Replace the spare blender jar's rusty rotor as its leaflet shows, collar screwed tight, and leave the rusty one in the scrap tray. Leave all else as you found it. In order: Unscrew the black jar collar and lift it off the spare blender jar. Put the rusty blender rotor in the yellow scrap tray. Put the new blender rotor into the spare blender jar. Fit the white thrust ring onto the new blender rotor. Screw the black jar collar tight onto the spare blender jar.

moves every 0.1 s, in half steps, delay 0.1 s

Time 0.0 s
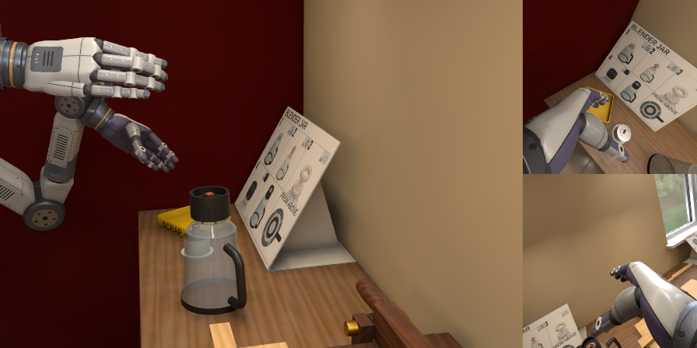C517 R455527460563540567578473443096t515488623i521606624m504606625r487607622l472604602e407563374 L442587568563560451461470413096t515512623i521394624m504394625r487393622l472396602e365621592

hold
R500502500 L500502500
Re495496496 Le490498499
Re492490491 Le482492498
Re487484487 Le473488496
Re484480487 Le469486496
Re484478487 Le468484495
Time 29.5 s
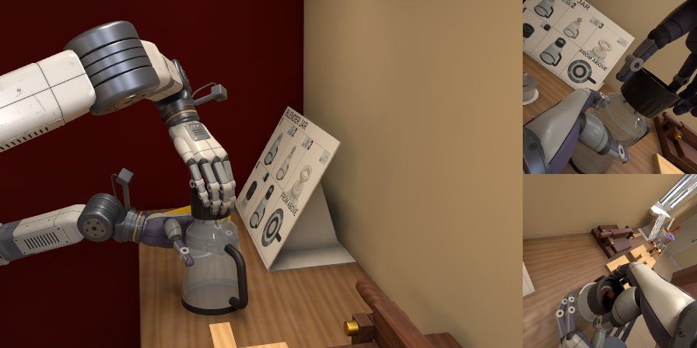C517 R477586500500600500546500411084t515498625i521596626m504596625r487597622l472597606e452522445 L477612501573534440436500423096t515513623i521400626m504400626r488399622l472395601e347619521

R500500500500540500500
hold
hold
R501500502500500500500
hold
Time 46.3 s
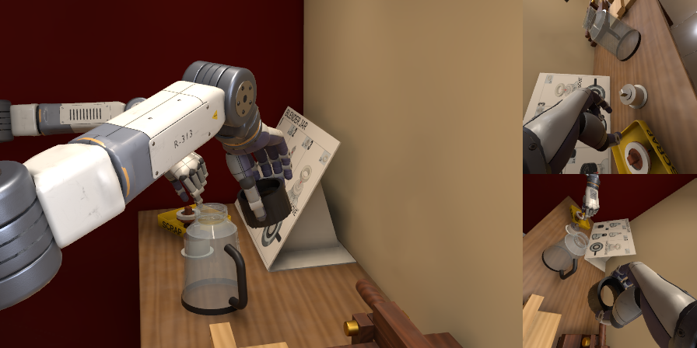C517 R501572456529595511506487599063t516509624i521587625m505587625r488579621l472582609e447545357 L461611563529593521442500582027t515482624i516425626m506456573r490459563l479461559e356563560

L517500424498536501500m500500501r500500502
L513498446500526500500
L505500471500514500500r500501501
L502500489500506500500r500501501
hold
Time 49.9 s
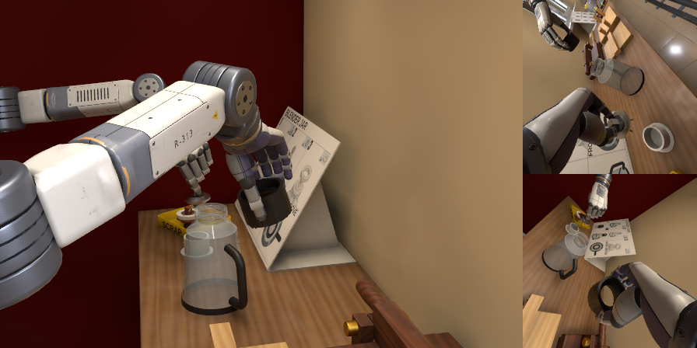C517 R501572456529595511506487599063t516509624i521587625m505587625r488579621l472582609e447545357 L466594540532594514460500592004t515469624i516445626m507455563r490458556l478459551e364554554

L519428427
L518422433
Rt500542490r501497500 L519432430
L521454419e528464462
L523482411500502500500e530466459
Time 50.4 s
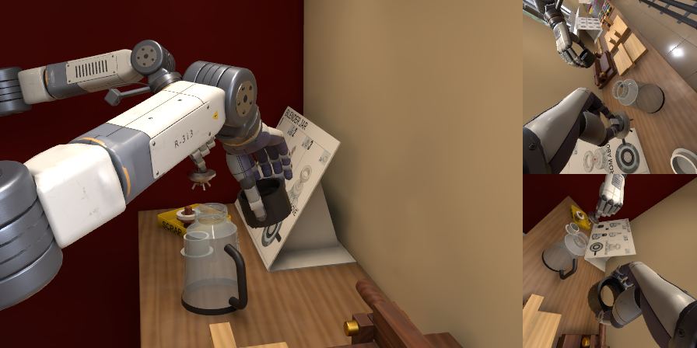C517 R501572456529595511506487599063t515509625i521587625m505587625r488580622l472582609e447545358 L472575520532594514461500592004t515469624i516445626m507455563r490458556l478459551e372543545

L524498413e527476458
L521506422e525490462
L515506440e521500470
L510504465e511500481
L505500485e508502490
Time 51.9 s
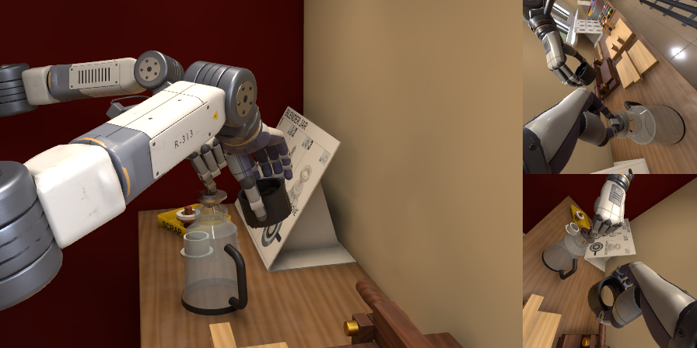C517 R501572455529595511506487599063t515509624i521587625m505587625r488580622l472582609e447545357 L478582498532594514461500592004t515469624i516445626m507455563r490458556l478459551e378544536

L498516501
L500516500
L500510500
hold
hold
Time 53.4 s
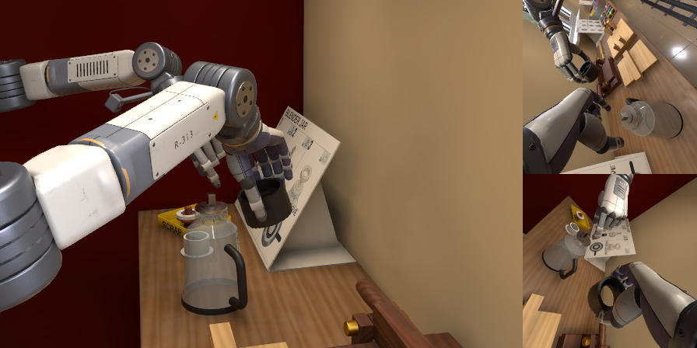C517 R501572455529595511506486599063t516509624i521587625m505587625r488580622l472582609e447545357 L475575507532593515459500591048t515497625i515411626m507456569r490460562l478460556e373540542

L473514604500482500500
L473524601500482500500r500500502e457512552
L474538596500482500500l501500502e459516546
Rt503542489r500497500 L475550593500484500500e463522541
L477558589502484499500e462526537
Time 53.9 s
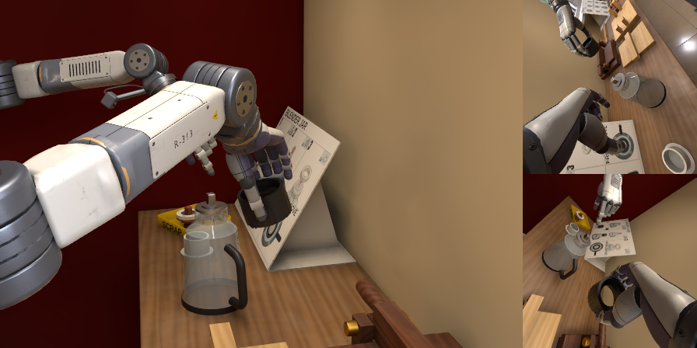C517 R501572455529595511506486599063t516509624i521587625m505587625r488580622l472582609e447545357 L469580530530593519447500585050t515498625i515408626m507456574r490460566l478460558e364543553

L477560589502484499500m500500501l500501501
L477560589500484500500
L477556589500484500500
Rr501498500 L477560589500484500500
L477560589502484499500
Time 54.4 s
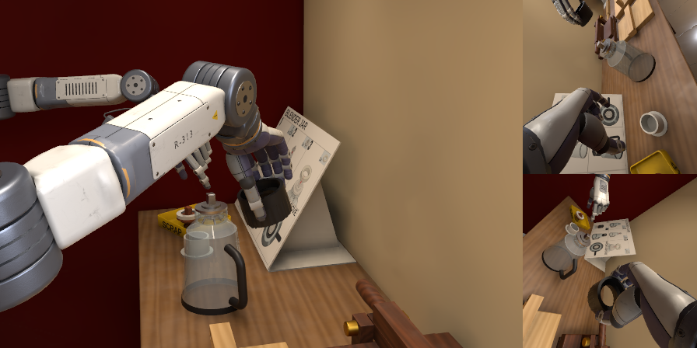C517 R501572456529595511506486599063t516509625i521587625m505587625r487579622l472582609e447545358 L463596555527593524435500576050t515498625i515408626m507456574r490460566l478461560e354552562

L475558590502484499500e477528515
L478556586502486499500e485524510
L478556584500486500500e486526504
L479552578500486500500e494530502
L484542563500488500500e494522499
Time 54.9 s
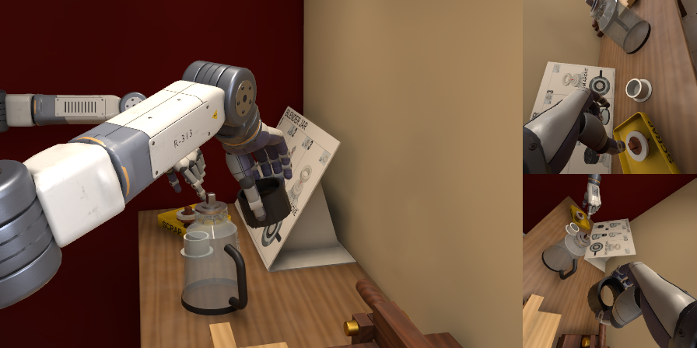C517 R501572455529595511506487599063t516510625i521587625m505587625r488580622l472582609e447545357 L457611578524593527425500566050t515498625i515408626m507456574r490460566l478461560e350560564

L489530545502492499500
L494516523
hold
hold
L500500500
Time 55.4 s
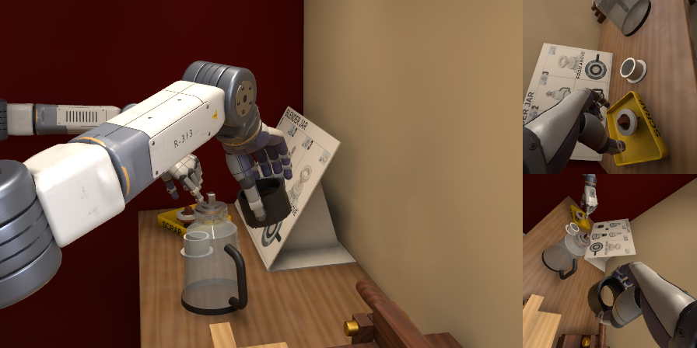C517 R501572455529595511506487599063t516510625i521587625m505587625r488580622l472582609e447545357 L455616586524593529422500563050t515498625i515408626m507456574r490460566l478461560e350562564

hold
L500510500500498500500t500497500i500503500
L500530500
L500544500500498500500i500503500
L500544500t500497500i500503500
L500532500i500503500
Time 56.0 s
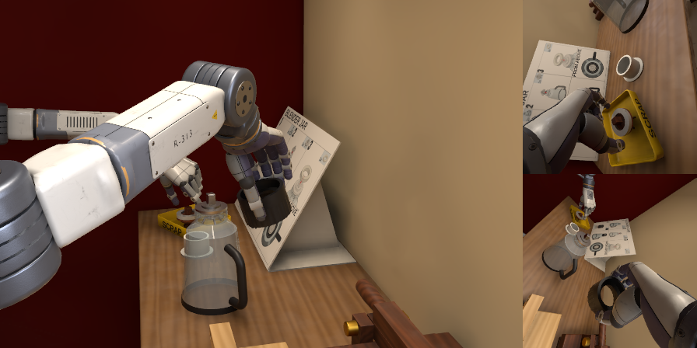C517 R501572455529595511506487599063t516510625i521587625m505587625r488580622l472582609e447545357 L455621586523593529421500562046t515495625i515411626m507456574r490460566l478461560e350565563

Lt500497500i500503500
L500502500t500497500i500503500
Li500503500
Lt500497500i500503500
Li500504500
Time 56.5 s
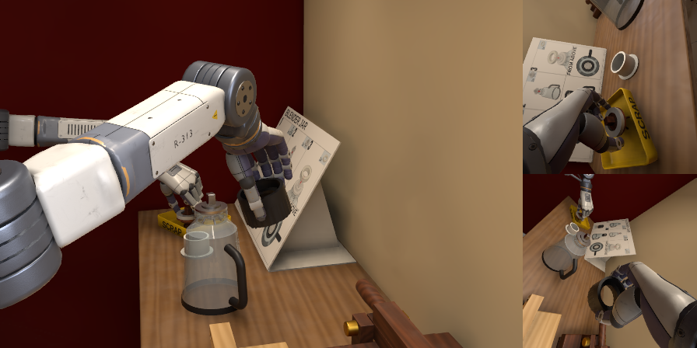C517 R501572455529595511506487599063t516510625i521587625m505587625r488580622l472582609e447545357 L455625586523593529421500562039t515491625i515417626m507456574r490460566l478461560e351567563

Lt500498500i500504500
Lt500497500i500499500
Lt500501500i500500499
Rt501542490 Lt500496499i500505499m500500499r500500499l501499499
Lt500492499i500510499m500500497r500500497l501500497
Lt501489499i501511499l501500497
Lm500500497r500500497l501500497
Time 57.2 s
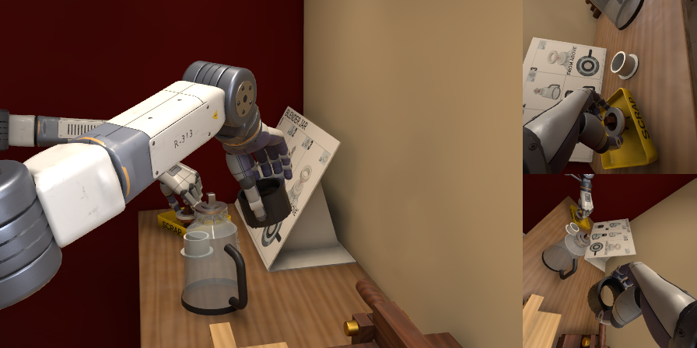C517 R501572456529595511506487599063t516509625i521587625m505587625r488580622l472582609e447545357 L455625586523593529421500562035t515488624i515420625m507456572r490460564l479461557e351567563

Lt501488499i501513499m500500497r500500497l501500497
Lm500500497r500500497
L500498500m500500497r500500497l500500498
L500482500
L500464500i501512499m500500497r500499497l500499498
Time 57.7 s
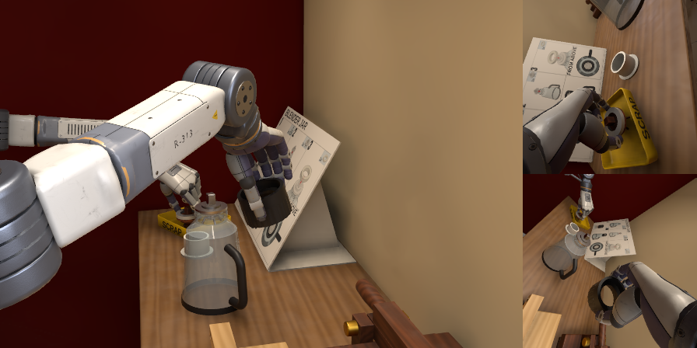C517 R501572456529595511506487599063t516509625i521587625m505587625r488580622l472582609e447545357 L455624586523593529421500562035t515488624i515421625m507456568r490460559l479461554e351567563

L500450500
L500448493m500500497
L509448466500504500500t500488499m500500497r500499499l500499499e494462509
L518446433500508500500e499460506
L525446410500512500500
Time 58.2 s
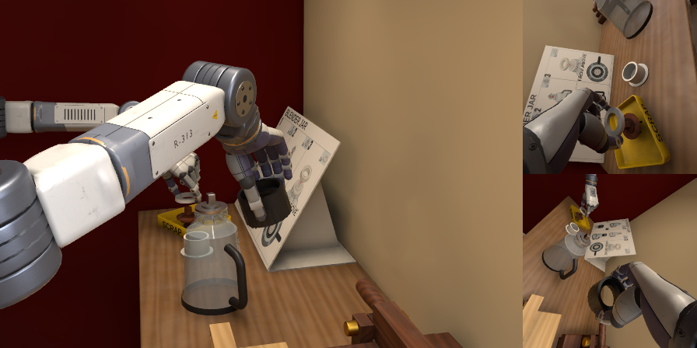C517 R501572456529595511506487599063t516509625i521587625m505587625r488580622l472582609e447545357 L456612582524593529422500563035t515488624i515421625m507456563r490459557l479459552e349561565

L526446401498514501500m500499500r499499499l500499499
L526446397498518501500
L525446400500518500500
L525448400500520500500e527468482
L526446401500518500500
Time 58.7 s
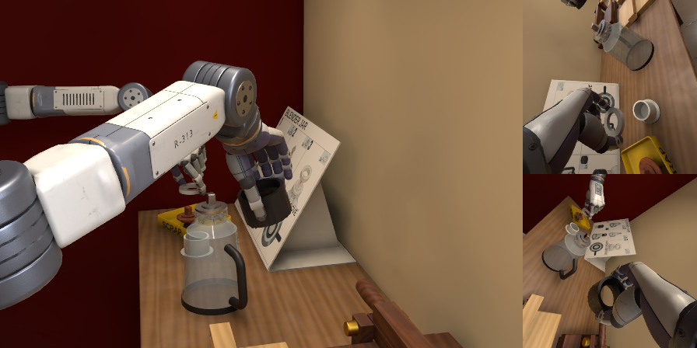C517 R501572456529595511506487599063t516509625i521587625m505587625r488580622l472582609e447545358 L463597554528593525433500574035t515488624i515421625m507455563r490458556l478458551e354552562

L527446399500518500500
L525448400500518500500
L525448400500518500500
L525448400500518500500e545470459
L527456396498520501500e545472452
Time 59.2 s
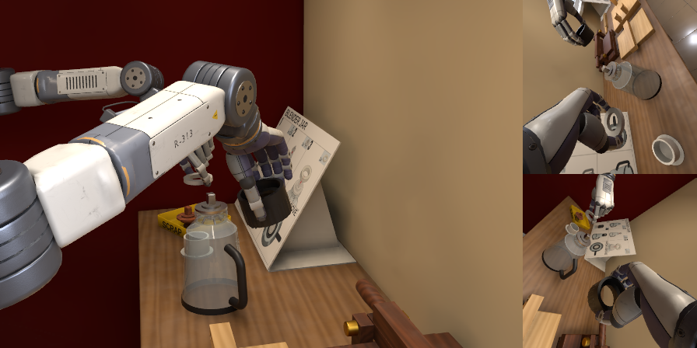C517 R501572456529595511506487599063t516509625i521587625m505587625r488580622l472582609e447545358 L469584529531593521445500584035t515488624i515421625m507455563r490458556l478458551e364545554

L528466393498520501500
L527482396500520500500
L526494404500518500500
L521500419499514498500
L514500441499510498500
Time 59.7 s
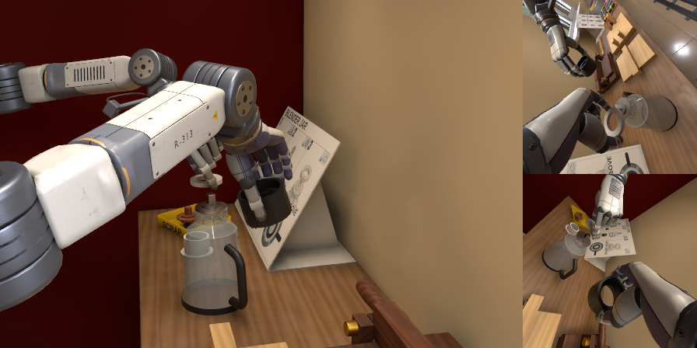C517 R501572455529595511506487599063t516509625i521587625m505587625r488580622l472582609e447545358 L476579505533593515459500591035t515488624i515421625m507455563r490458556l478458551e373542543

L506500470
hold
L501500502
hold
hold
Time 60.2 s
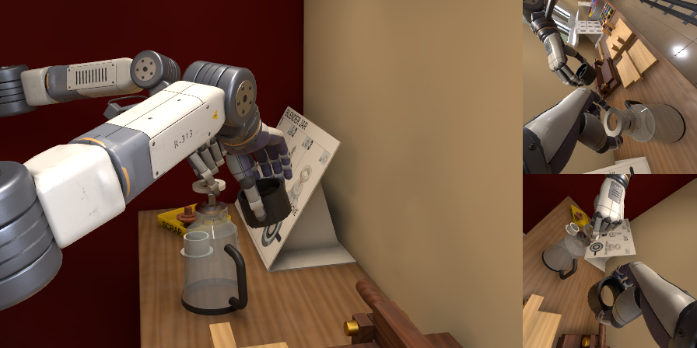C517 R501572456529595511506487599063t516509625i521587625m505587625r488580622l472582609e447545358 L477580499535593514462500592035t515488624i515421625m507455563r490458556l478458551e376543538

L504516499
L508530502e504510495
L507536503
L503530501
L499522498
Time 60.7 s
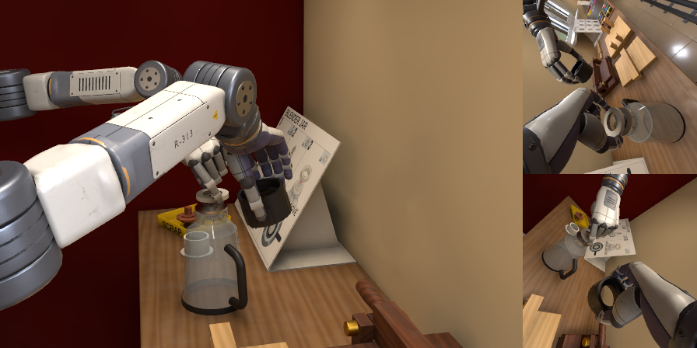C517 R501572456529595511506487599063t516509625i521587625m505587625r488580622l472582609e447545358 L478585500535593514462500592035t515488624i515421625m507455563r490458556l478458551e377545537

L497512499
L497506502
L497504502
L496502501
L496500498
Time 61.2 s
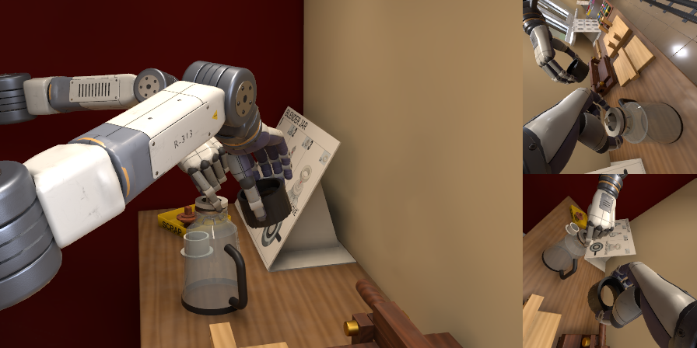C517 R501572455529595511506487599063t516509625i521587625m505587625r488580622l472582609e447545357 L477587500535593514462500592035t515488624i515421625m507455563r490458556l478458551e376547539

L499500496
L502500496
L503502498
L504502502
L501502502
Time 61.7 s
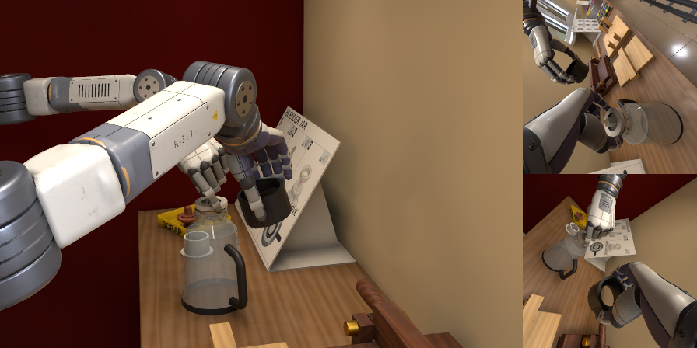C517 R501572455529595511506487599063t516509625i521587625m505587625r488580622l472582609e447545358 L478588499535593514462500592035t515488624i515421625m507455563r490458556l478458551e377547538

L498502501
hold
hold
hold
L500500500502500499500t500494500i500506500
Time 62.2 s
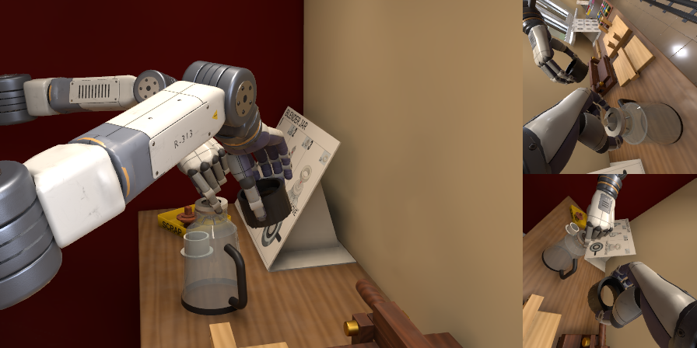C517 R501572456529595511506487599063t516509625i521587625m505587625r488580622l472582609e447545358 L478588499535593514462500592035t515488624i515421625m507455563r490458556l478458551e377547538

L500500500502500496500t500499500i500501500
Lt500502500i500498500
L500500500500500500500t500504500i500496500
Lt500510500i500489500m500501503r500501502l500501501
L500496500t500517500i500482500m500501507r501503503l501503503
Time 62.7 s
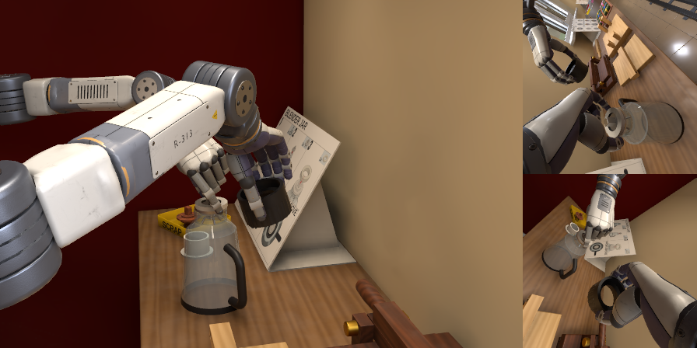C517 R501572456529595511506487599063t516509625i521587625m505587625r488580622l472582609e447545358 L478588499536592515462500592041t515492624i515417626m507455563r490458556l478458551e376547539

L500472500499500503500t500512500m500502507r500501506l501502505
L497446502498500504500i500494499m500500506r500500504
L481444515492492505500m500500504r500501503l500500502
L465462530486478507500r500500502l500500503e464476547
L461480540473462510500m500500502r500500502e457484559
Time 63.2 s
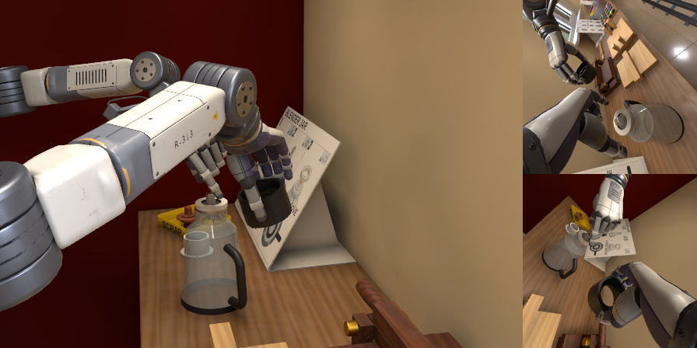C517 R501572455529595511506486599063t516509625i521587625m505587625r488580622l472582609e447545358 L475579501532594513458502591062t515506625i515401625m507457573r490460562l478461556e376543539

L468490535462450515500r500500502e454490554
L474498529457442519500r500500502l500500502
L474500526457442519500
L473498528457442519500
L470500531457442519500r500500501l501500500
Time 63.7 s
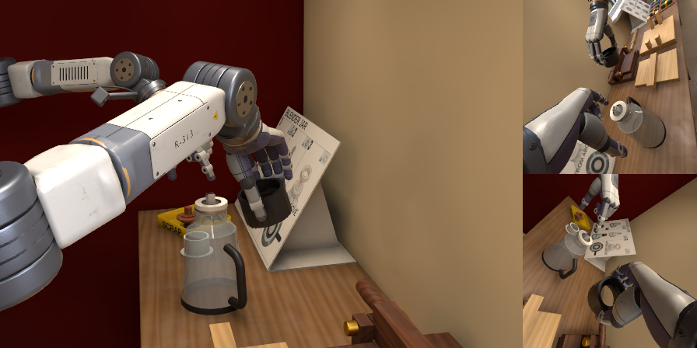C517 R501572455529595511506486599063t516509625i521587625m505587625r488580622l472582609e447545358 L467578508518598492422519559062t515506625i515401625m507457574r490460565l478461559e365541553

L470500531457440519500e450476537
L473504528458442520500
L476506525458440520500
L478510521457442519500
Rt500542490r501497499 L480514520457440519500
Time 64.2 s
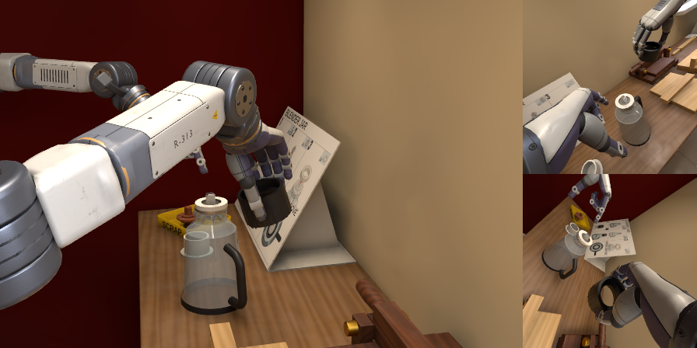C517 R501572455529595511506486599063t516509625i521587625m505587625r488580622l472582609e447545357 L460578515513592464401516505062t515506625i515401625m507457574r490460566l479461559e353536561

L482520519456442517500e471466510
L485524517458448506500e469472511
Ri498476497r501496500 L485530514461454495500e468510521
L487538506462462486500e465548530
L491542501465466483500e467600534
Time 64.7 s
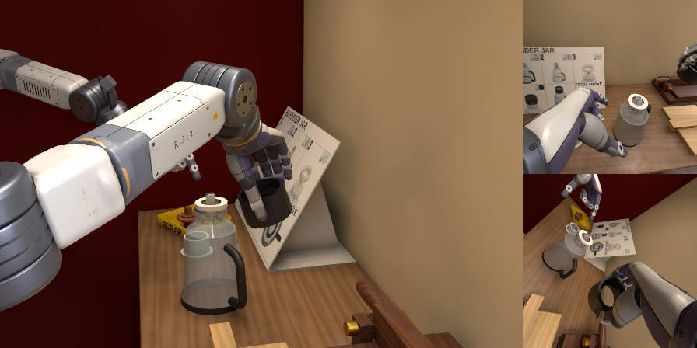C517 R501572455529595511506486599063t515509625i521587625m505587625r488580622l472582609e447545357 L456585518533573441411504455062t515506625i515401625m507457574r490460566l479461559e343535567

Re503504501 L497542499468470480500e470646527
L502546499469468478500e470676513
Rt503542490 L505554497466464474500e471694488
L507560493464464474500e473694465
L508552495469468478500e478662452
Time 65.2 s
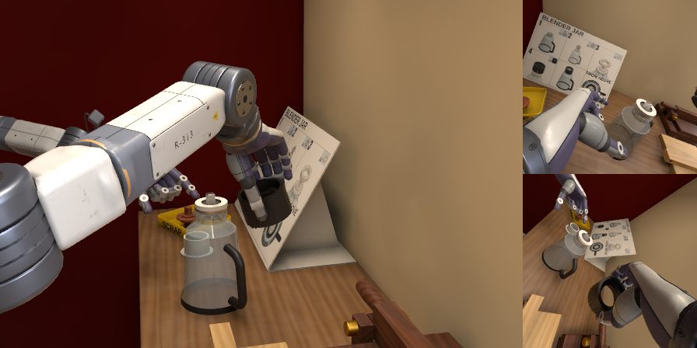C517 R501572456529595511506487599063t515509625i521587625m505587625r488580622l472582609e447546358 L457596517562546436428503431062t515506625i515401625m507457574r490460566l479461559e336576568

L507538496477476484500
L502520496489486490500
Rr500497500
hold
hold
